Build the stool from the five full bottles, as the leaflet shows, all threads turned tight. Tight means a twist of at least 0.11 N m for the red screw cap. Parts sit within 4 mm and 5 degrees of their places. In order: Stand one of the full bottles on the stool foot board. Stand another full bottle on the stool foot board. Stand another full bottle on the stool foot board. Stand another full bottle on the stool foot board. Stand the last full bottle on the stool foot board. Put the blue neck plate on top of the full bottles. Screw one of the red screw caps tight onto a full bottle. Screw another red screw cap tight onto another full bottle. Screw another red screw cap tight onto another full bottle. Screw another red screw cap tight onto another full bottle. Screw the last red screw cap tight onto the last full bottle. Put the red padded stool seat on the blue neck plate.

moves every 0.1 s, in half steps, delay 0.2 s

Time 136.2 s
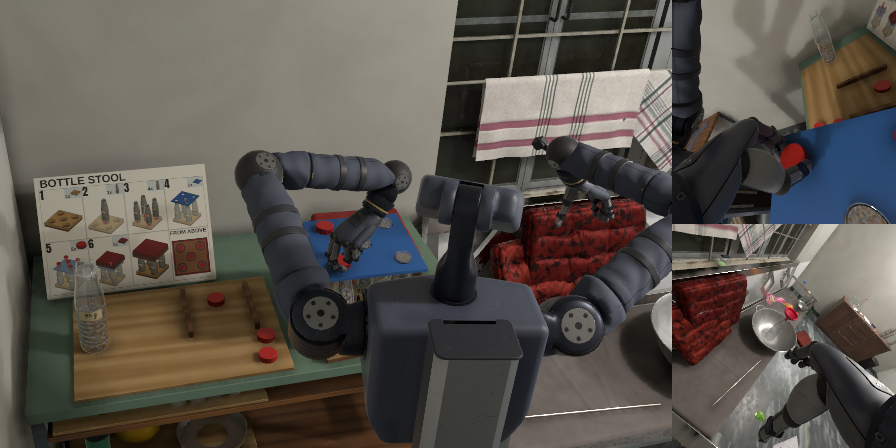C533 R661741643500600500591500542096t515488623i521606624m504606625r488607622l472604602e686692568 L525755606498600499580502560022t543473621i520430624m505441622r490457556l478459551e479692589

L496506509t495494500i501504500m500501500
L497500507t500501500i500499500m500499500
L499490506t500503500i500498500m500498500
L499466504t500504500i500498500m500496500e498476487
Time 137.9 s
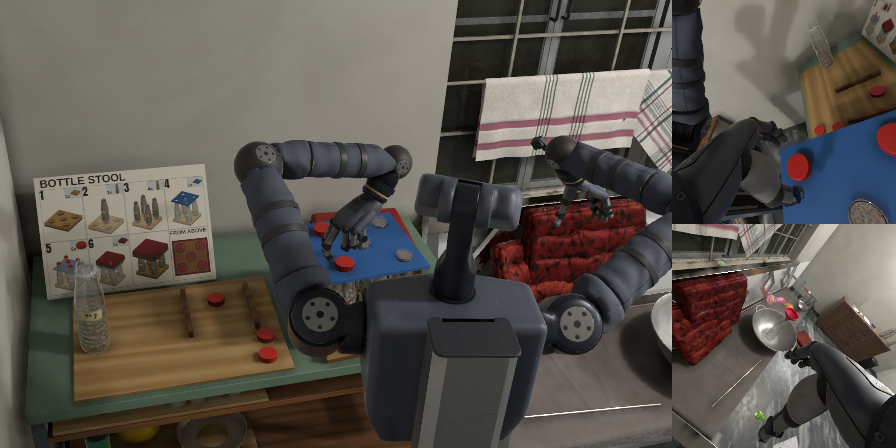C533 R661741644500600500591500542096t515488623i521606624m504606625r488607622l472604602e686691567 L525747607500600500581500558068t516495624i523412625m506412625r490460566l479461559e479686585

B517500510
B532501520
B541501527
R493506515 L494506513 B541501525
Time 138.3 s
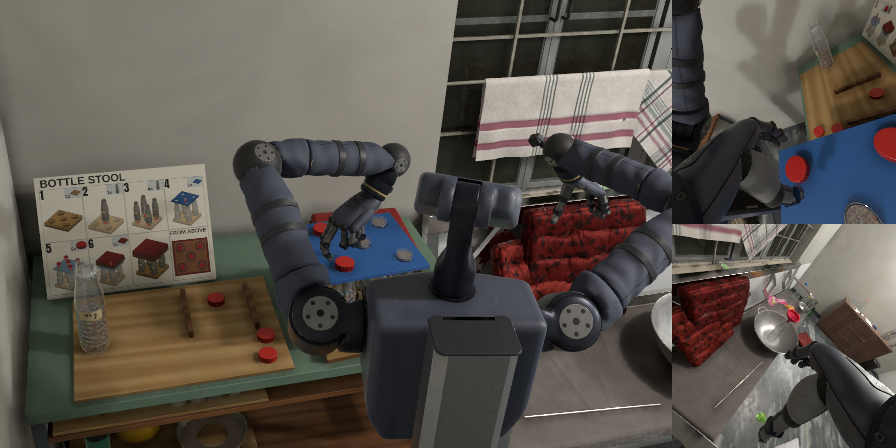C533 R657741652500600500589500545096t515488623i521606624m504606625r488607622l472604602e683692578 L522746611500600501580500560068t516495624i523412625m506412625r490460566l478461560e477686590

B531501519
R502494490 L502496490 B515500510
R506492481
hold
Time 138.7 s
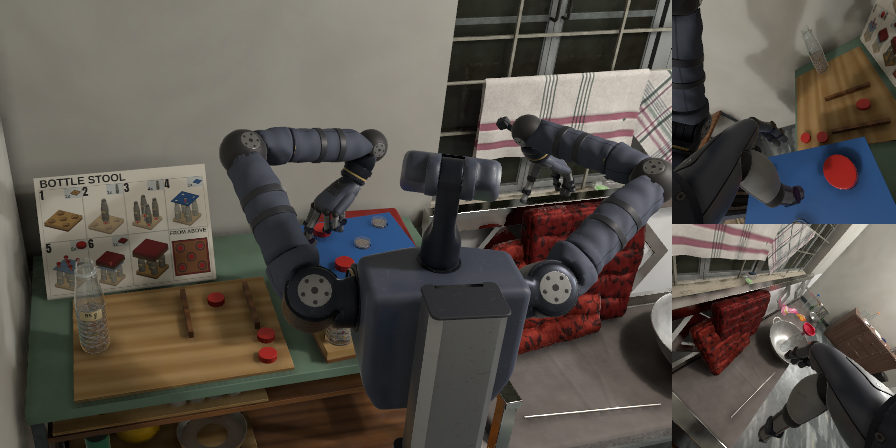C533 R645742674501600498586500550096t515488623i521606624m504606625r488607622l472604602e678691598 L513748626500600499576501565068t516495624i523412625m506412625r490460566l479461560e471686597

hold
hold
hold
R498506510
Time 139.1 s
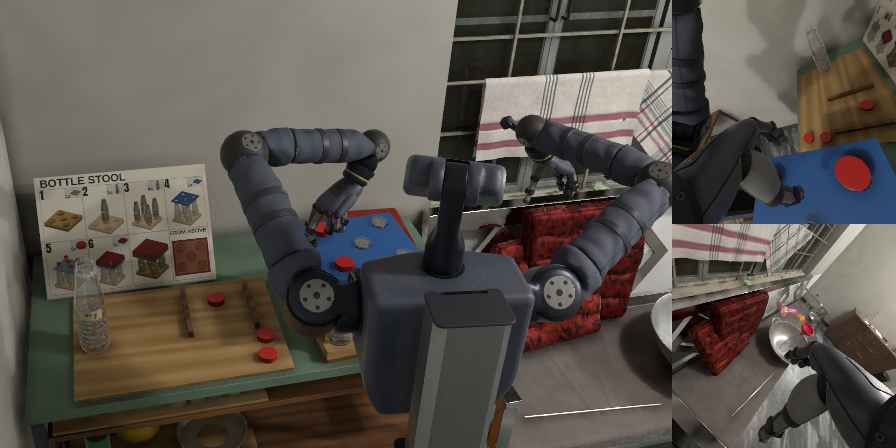C533 R647741670500600500587500550096t515488623i521606624m504606625r488607622l472604602e678691597 L515746622500600501576500565068t516495624i523412625m506412625r490460566l479461560e471686597

hold
hold
hold
L473502511500490500500e486498489
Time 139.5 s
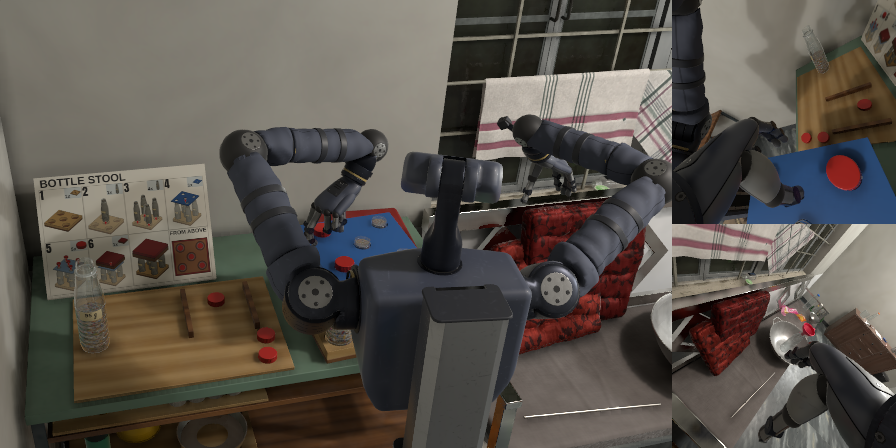C533 R647741671500600500587500550096t515488623i521606624m504606625r488607622l472604602e678692597 L515746623500600500576500565068t516495624i523412625m506412625r490460566l479461560e471686598

L443502522500474500500e471500480
L414504527500448500500e456506472
L393508529500424500500e449516470
L384522531500414500500e446528474
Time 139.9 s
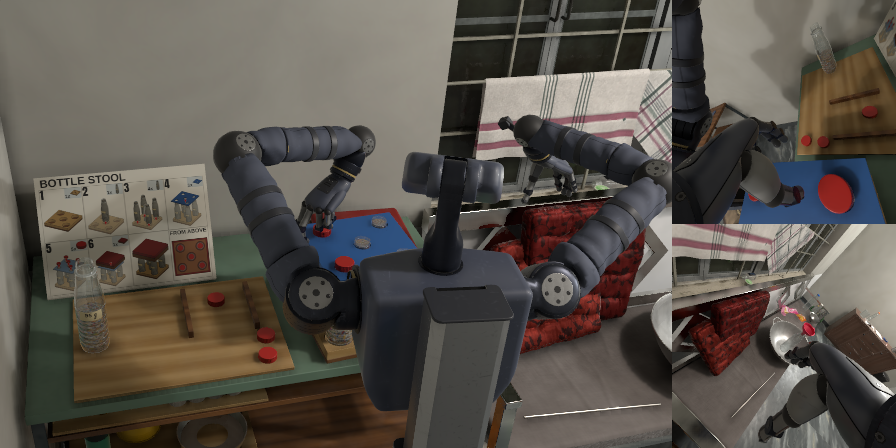C533 R647742671500600500587500550096t515488623i521606624m504606625r488607622l472604602e678692597 L504747627500600500561500579068t516495624i523412625m506412625r490460566l479461560e465686594

L388542534500412500500e447540480
L398562532500412500500e452548487
L409576530500412500500e451562489
L416586525500414502500e453574489
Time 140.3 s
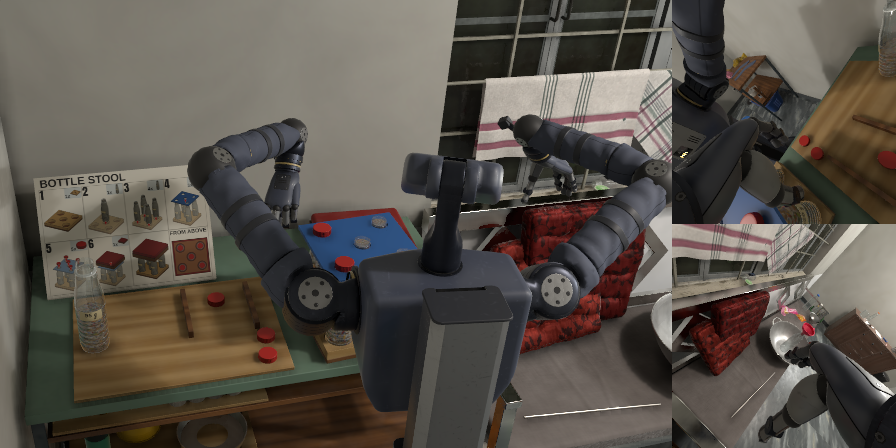C533 R647741671500600500587500550096t515488623i521606624m504606625r488607622l472604602e678691597 L480756634501600500498500600068t516495624i523412625m506412625r490460566l479461560e454695589

L421592522502414502500e452582483
L425594521502412500500e455580479
L427596521502412500500e460578474
L433600522502414500500e466580473
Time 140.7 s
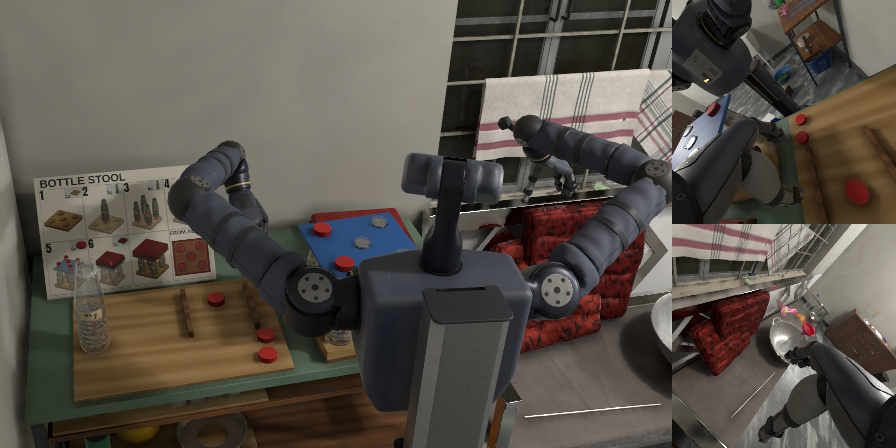C533 R647741671500600500587500550096t515488623i521606624m504606625r488607622l472604602e678692597 L462776640500600499436501577068t516495624i523412625m506412625r490460566l479461560e444712587

L439600519502418500500
L459584513502444500500
L480560509504474501500
L495532505
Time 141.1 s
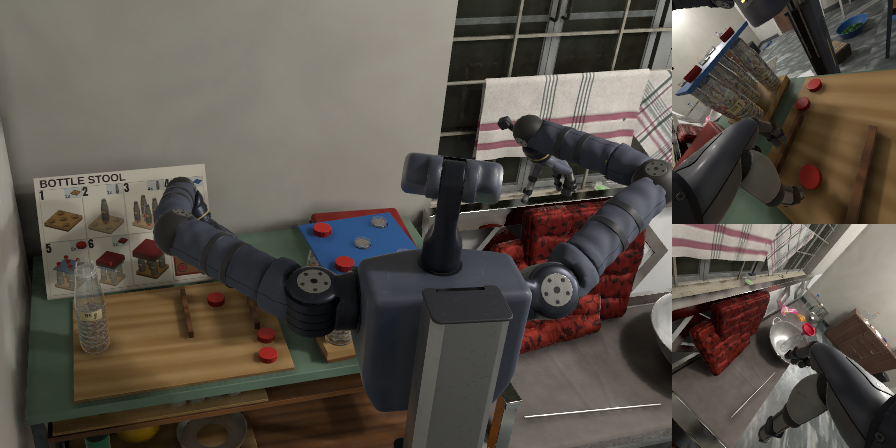C533 R647741671500600500587500550096t515488623i521606624m504606625r488607622l472604602e678692597 L449797643501600499405501530068t516495624i523412625m506412625r490460566l479461560e438727582

hold
hold
L502498500500500500500
hold
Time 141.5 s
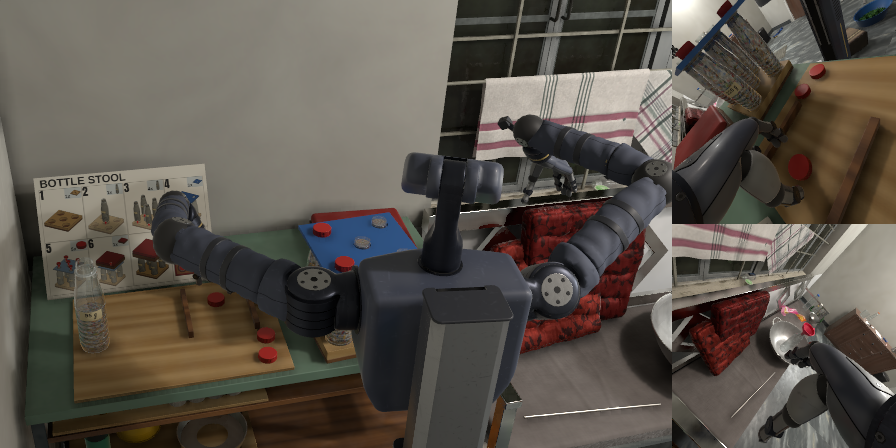C533 R647742671500600500587500550096t515488623i521606624m504606625r488607622l472604602e678692597 L448801644500600500404500527068t516495624i523412625m506412625r490460566l479461560e438729582

L502504500t499495500i500504500m500504500
L502524500m500505500
L502544500t500495500i500505500m500505500
L502546500t500495500i500505500m500505500
L500532500i500505500m500505500
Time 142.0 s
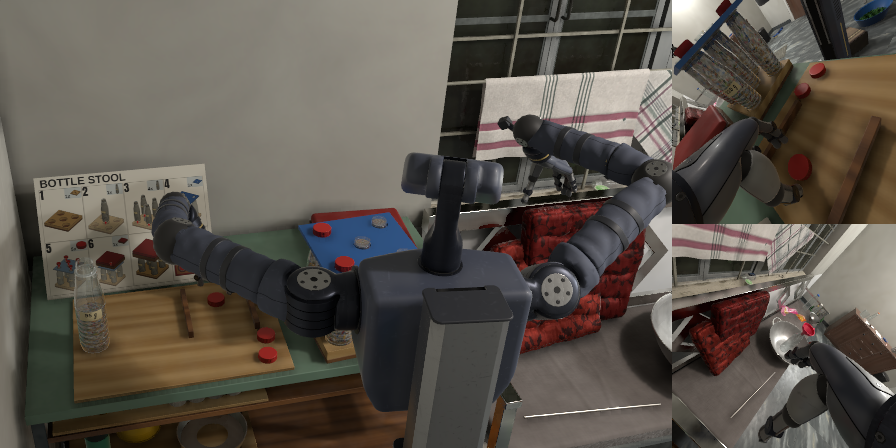C533 R647741671500600500587500550096t515488623i521606624m504606625r488607622l472604602e678692597 L448804644500600500404500526060t515491624i523415625m506416625r490460566l479461560e439731583

L498518500t500496500i500505500m500505500
Lt500496500i500505500m500505500
L502502500t500496500i500505500m500504500
Lt500496500i500505500m500504500
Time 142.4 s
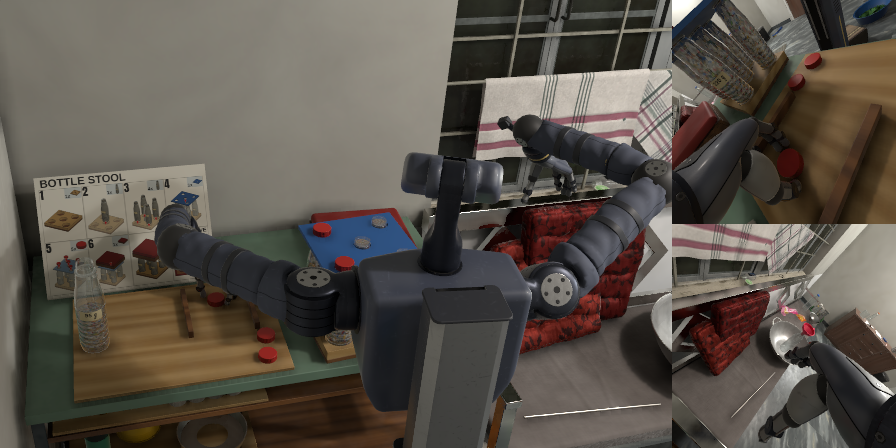C533 R647741671500600500587500550096t515488623i521606624m504606625r488607622l472604602e678692597 L448811644500600500404500526049t515486624i523421625m506422625r490460566l479461560e440734584

Lt500496500i500505500m500504500
Lt500496500i500505500m500504500
Lt500496500i500505500m500504500
Lt500501500i501500500m500504500
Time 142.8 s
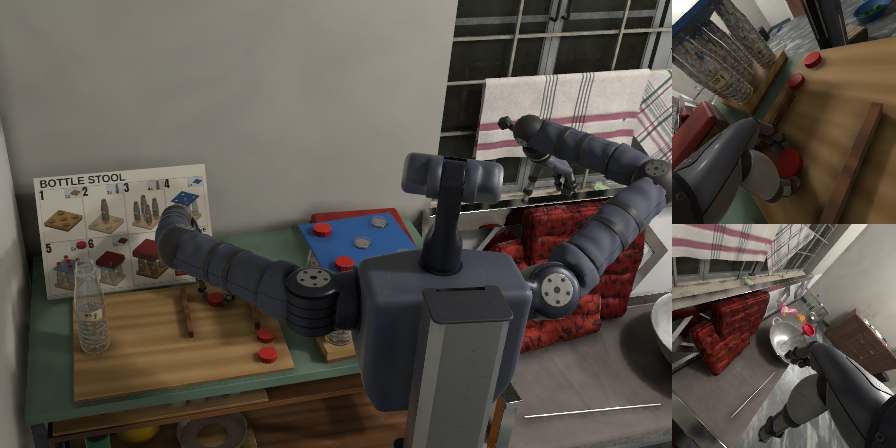C533 R647741671500600500587500550096t515488623i521606624m504606625r488607622l472604602e678692597 L448811644500600500404500526039t515482624i523427626m506427625r490460566l479461560e440734584

Lt500495499i500503499m500501499
Lt501487498i499506499m500504499r500500498l500500498
Lt502480496i499509498m500506498r500500497l501500497
Lt502482496r500500497
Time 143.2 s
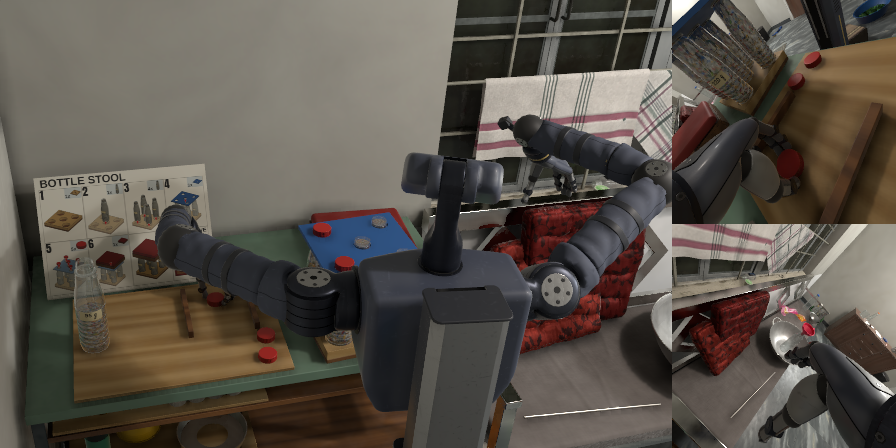C533 R647741671500600500587500550096t515488623i521606624m504606625r488607622l472604602e678692597 L448811644500600500404500526038t515482624i524429625m506429625r490460566l478461559e440734584

Lt502482496i499511497m500509497r500500497l501499498
Lr500500497l501500498
Lt501482496r500500497l500500498
L498500500t502481496r500500497l500500498
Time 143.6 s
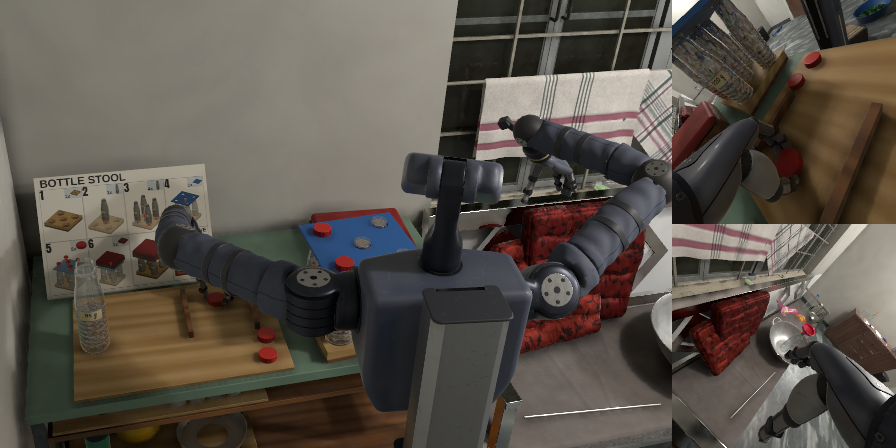C533 R647741671500600500587500550096t515488623i521606624m504606625r488607622l472604602e678692597 L448811644500600500404500526035t515479624i524429625m507429625r490460562l479460556e440734584

Li498511498l500500498
Lt502480496r500499497l500499498
Lt502480495m499509497l500499498
hold
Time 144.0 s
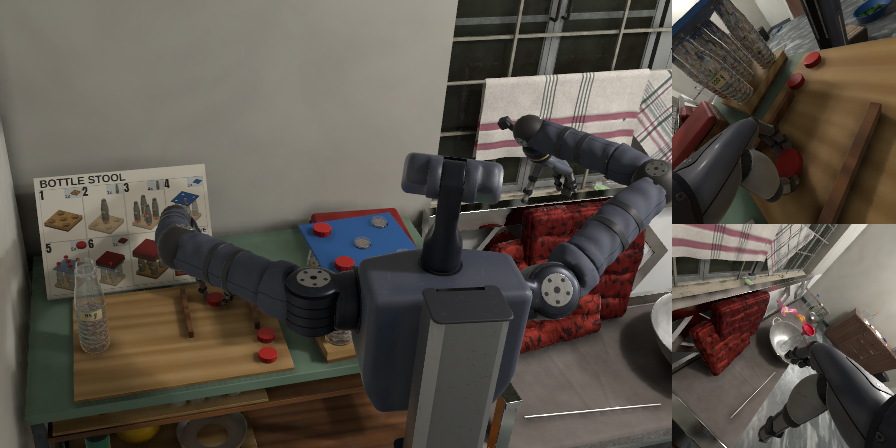C533 R647741671500600500587500550096t515488623i521606624m504606625r488607622l472604602e678692597 L448811644500600500404500527035t515479624i524429625m507429625r490460559l479460553e440734584

L502488500
L504464501i499512497r499499499l500499499
L513438498500484500500
L529416495500456500500
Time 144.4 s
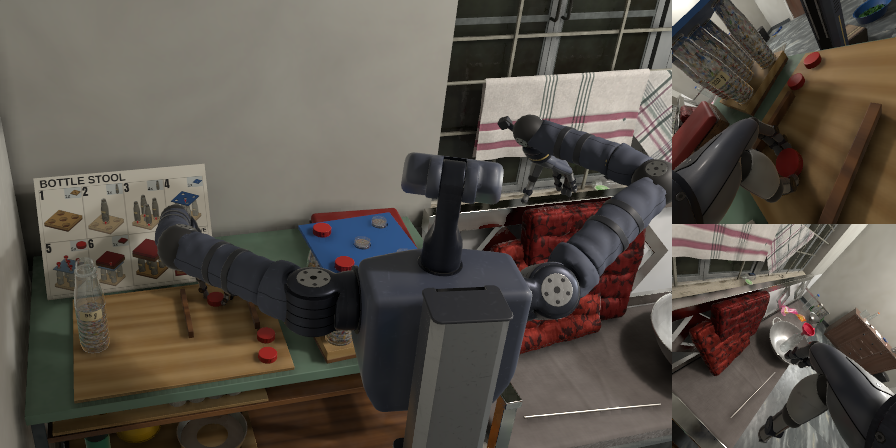C533 R647742671500600500587500550096t515488623i521606624m504606625r488607622l472604602e678692597 L448809644500600500404500527035t515479624i524429626m506429625r490459557l478459552e439733583

L546406492500434500500r500498499
L559408489500422500500
L565416490500418500500e469468403
L567424490500420498500e479474417
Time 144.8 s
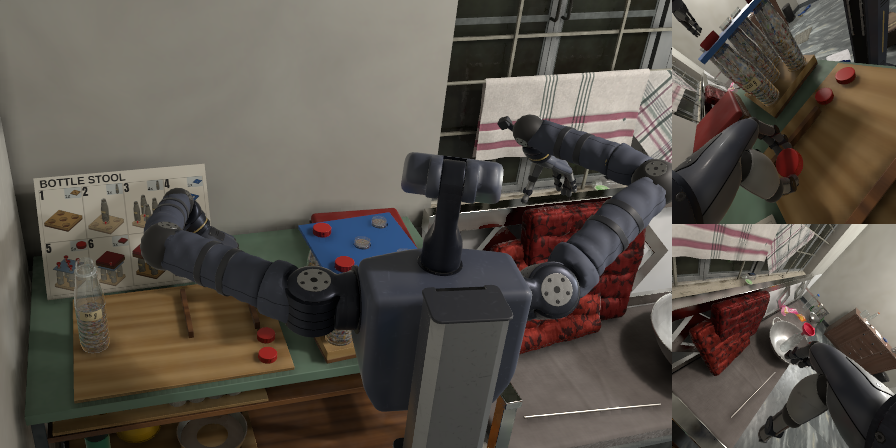C533 R647741671500600500587500550096t515488623i521606624m504606625r488607622l472604602e678692597 L456791643499600500400499490035t515479624i524430626m506430625r490457556l478458551e431724566

L565430490500426498500e486482432
L563436491500430498500e493484452
L558438493500432498500
L559440491498434498500
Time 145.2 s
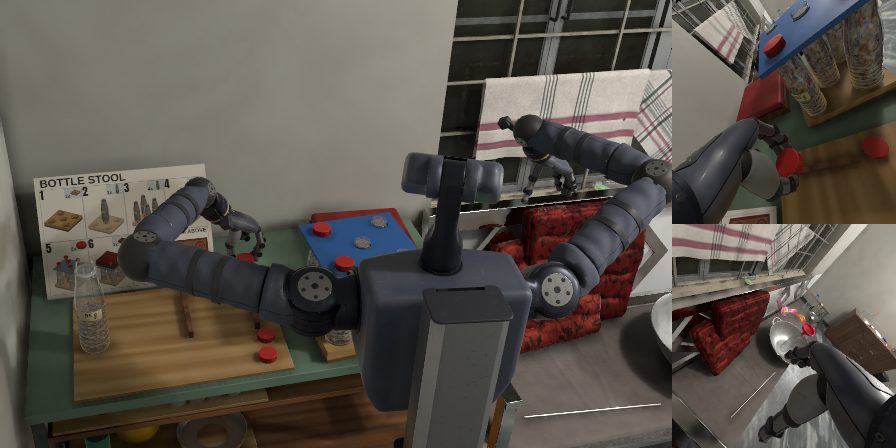C533 R647741671500600500587500550096t515488623i521606624m504606625r488607622l472604602e678692597 L470774641499600500422499437035t515479624i524430626m506430625r490457556l478458551e427719552

L559440491498434498500
L558440493498434500500
L565442492500432500500
L569444490500428500500
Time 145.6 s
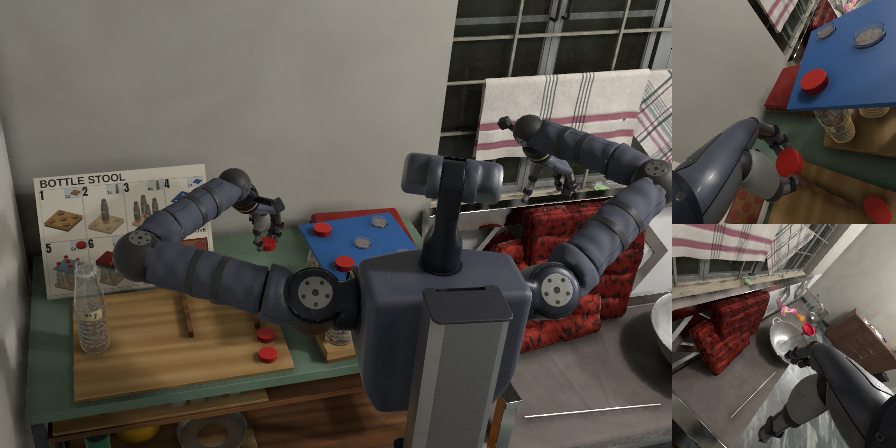C533 R647741671500600500587500550096t515488623i521606624m504606625r488607622l472604602e678692597 L483761639500600500462500407035t515479624i524430626m506430625r490457556l478458551e428713552

L577452490500426500500e546424582
L587460490500422498500e569410598
L598472488498420498500
L604484487498418500500
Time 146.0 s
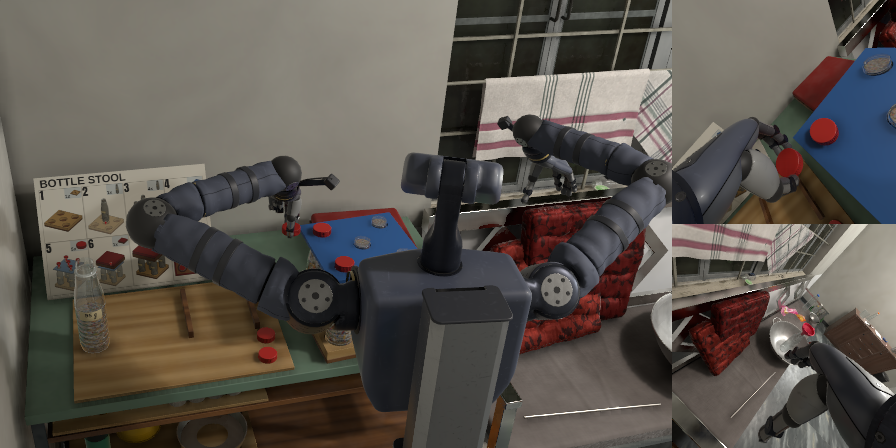C533 R647741671501600500587500550096t515488623i521606624m504606625r488607622l472604602e678691597 L499750636500600500515500401035t515479624i524430626m506430625r490457556l478458551e438697568

L608494486498414500500e657406607
L611500484498412500500e671422589
L598504486500422500500e654454569
L573510489500440500500e620474543
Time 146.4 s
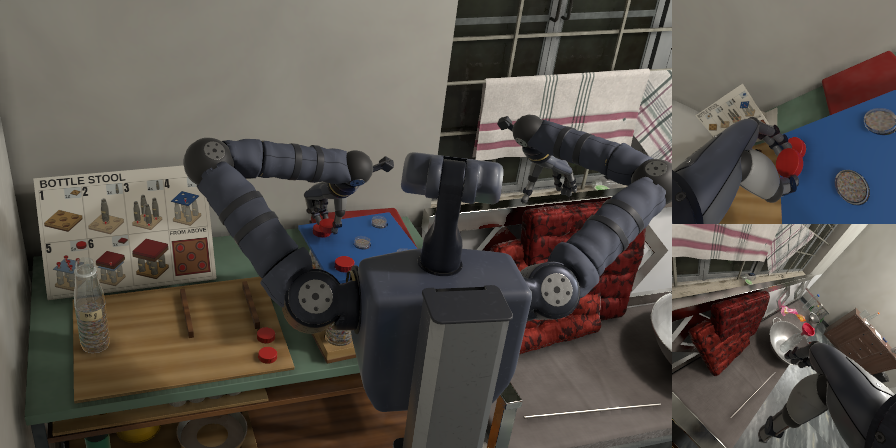C533 R647741671501600500587500550096t515488623i521606624m504606625r488607622l472604602e678691597 L521746633500600500571500430035t515479624i524430626m506430625r490457556l478458551e470677590

L544510492498460498500e578486521
L517506495498482498500
hold
hold
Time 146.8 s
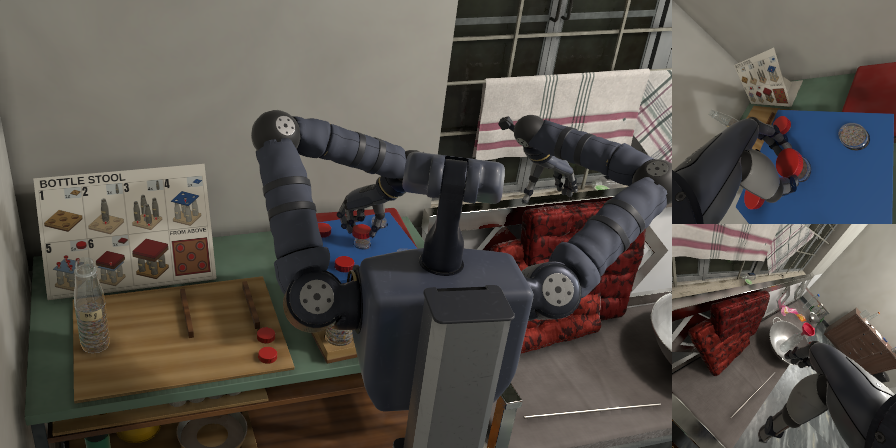C533 R647742671500600500587500550096t515488623i521606624m504606625r488607622l472604602e678692597 L536748631500600500593500463035t515479624i524430626m506430625r490457556l478458551e488674595

hold
L500512502500500500500t503477494i497514496m500510497
L497524504t503475493i497515496m500511497
L498524502t503474493
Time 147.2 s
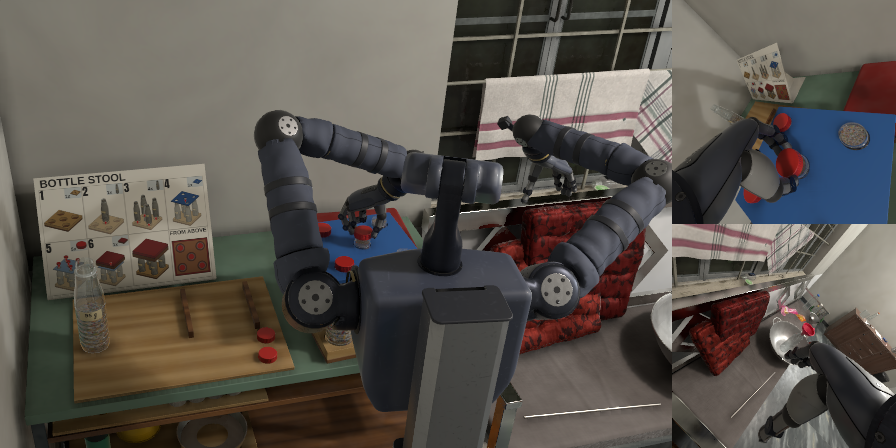C533 R647741671500600500587500550096t515488623i521606624m504606625r488607622l472604602e678692597 L535748631500600500593500463035t515479624i524430626m506430625r490457556l478458551e488674596

L498516500
L500512500
L500510500
L500508500
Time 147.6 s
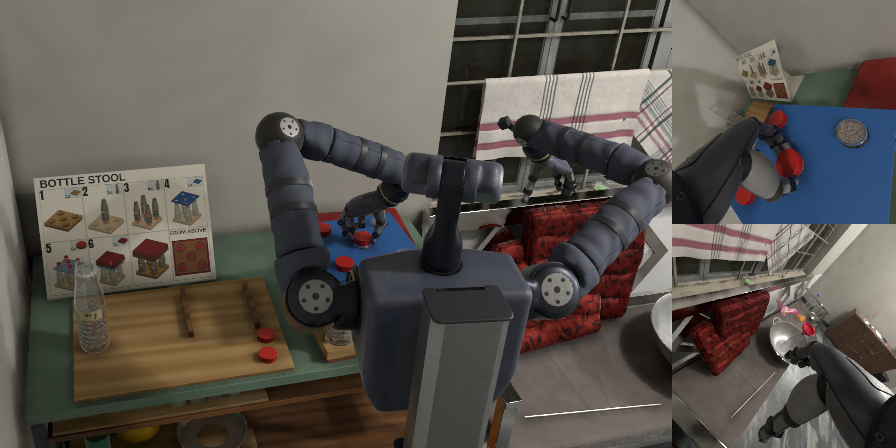C533 R647741671500600500587500550096t515488623i521606624m504606625r488607622l472604602e678692597 L535753631500600500593500463035t515479624i523430625m506430625r490457556l478458551e489676598

L500510500500504500500
L498510500500520500500
L498510502498542500500
L498512502498568500500
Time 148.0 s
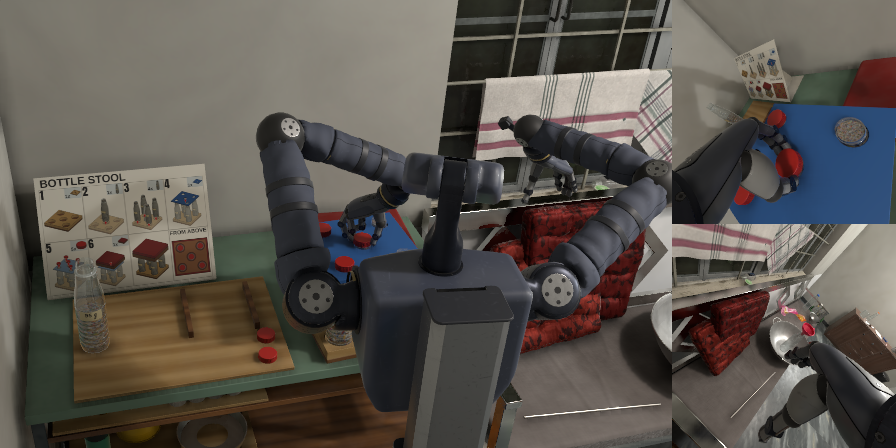C533 R647741671500600500587500550096t515488623i521606624m504606625r488607622l472604602e678692597 L535754631500600501592501460034t515479624i523430625m506430625r490457556l478458551e488676597

L498512502498588500500e431512477
L498512502498596500500e418520471
L498512502498598500500e406534468
L500512502498598500500e402546468
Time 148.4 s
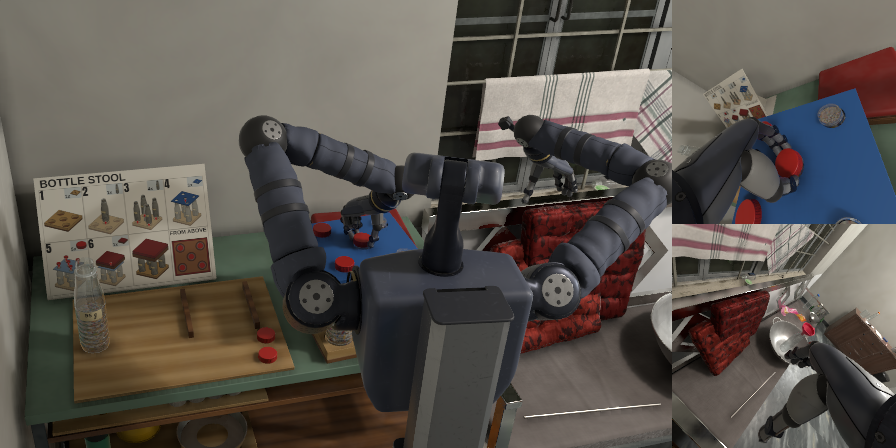C533 R647741671500600500587500550096t515488623i521606624m504606625r488607622l472604602e678692597 L535754631500600500558500419034t515479624i523430625m506430625r490457556l478458551e474678593

L500512500498598500500e405554464
L498512500500598500500e412560461
L498512500500596498500e427564466
L500512500498588498500e444556475
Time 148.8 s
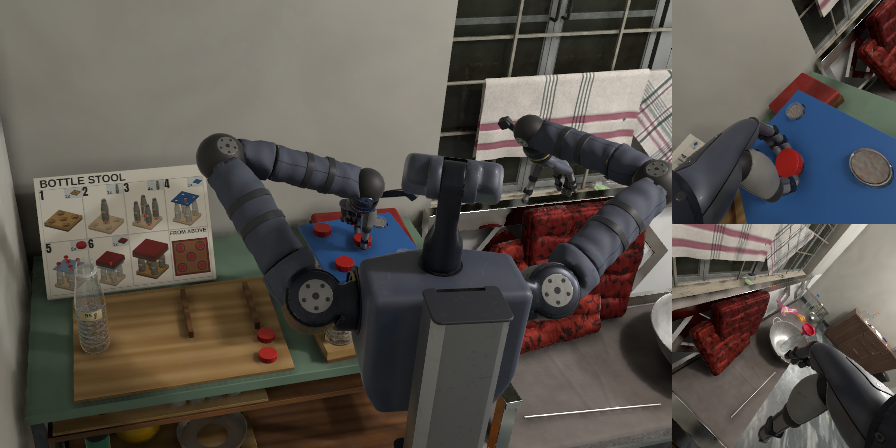C533 R647741671500600500587500550096t515488623i521606624m504606625r488607622l472604602e678692597 L535754631499600500489500401034t515479624i523430625m506430624r490457556l478458551e454688585

L500512502498582500500
L500512502500580500500
L500512502500578500500e477578516
L498512502498578500500e488602534
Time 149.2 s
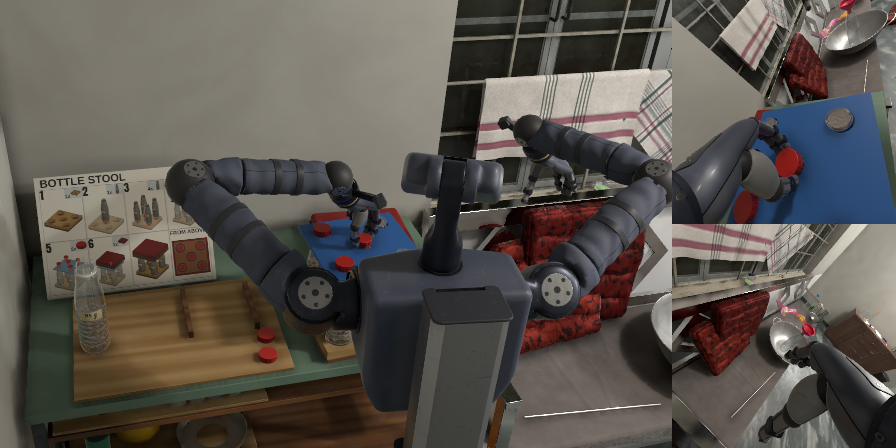C533 R647741671500600500587500550096t515488623i521606624m504606625r488607622l472604602e678691597 L536754632500600500431500428034t515479624i523430625m506430624r490457556l478458551e445699582

L498512502498586500500e504594543
L498514502498594500500
L500514500498598502500
L500512500498600502500
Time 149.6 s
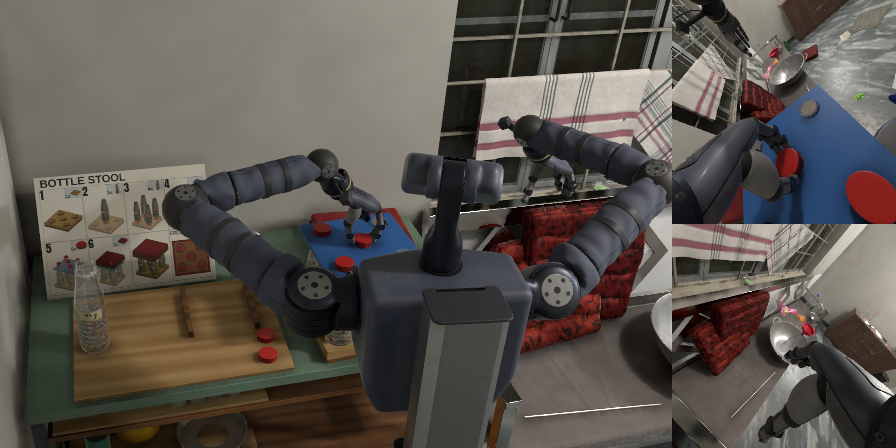C533 R647741671500600500587500550096t515488623i521606624m504606625r488607622l472604602e678692597 L536754632500600501402500482034t515479624i523430625m506430624r490457556l478458551e445716590

L500512500498600500500t501474493e556522559
L500512500498598500500e564514559
L500512500500598502500e571500556
L500512500500600502500e572498550
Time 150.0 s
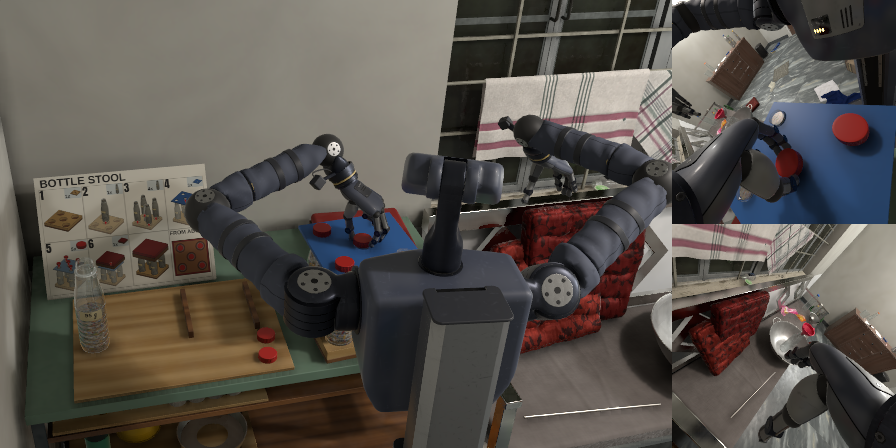C533 R647741671500600500587500550096t515488623i521606624m504606625r488607622l472604602e678691597 L536754631501600500415500553034t515479624i523430625m506430624r490457556l478458551e457721602

L500512500500600502500e575500546
L500512502500598502500e571478536
L500512502500598502500e567444523
L500512500500598502500e563428512
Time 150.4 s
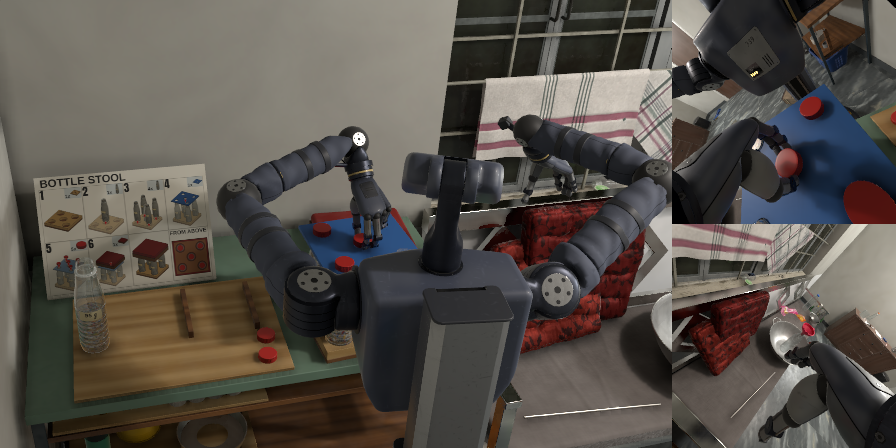C533 R647741671500600500587500550096t515488623i521606624m504606625r488607622l472604602e678691597 L536754631501600500473500596034t515479624i523430625m506430624r490457556l478458551e473718611

L500512500500598502500e561418501
L498512502500598502500e556420492
L498512502500580500500e540442491
L500512502500558500500e525468495
